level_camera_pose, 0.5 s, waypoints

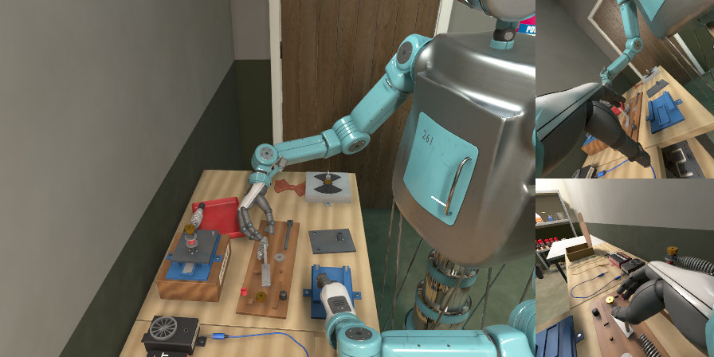R -33 686 823, 41 67 -62, -84 0 -54, 24, tips 15 27 124, 24 66 125, 6 66 125. L 109 683 560, -6 89 46, 15 46 -87, 96, tips 15 12 123, 24 -105 124, 6 -106 125. Base. Camera 825, -2 53 85, 100 3 0
R492672456541567438416500446024t500500500i500500500m500500500 L527671390494589546515546413096t500500500i500500500m500500500 B500500500

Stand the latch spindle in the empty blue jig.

R492672456541567438416500446025i499500500m501500500 L529674390495590544512544411096i499500500
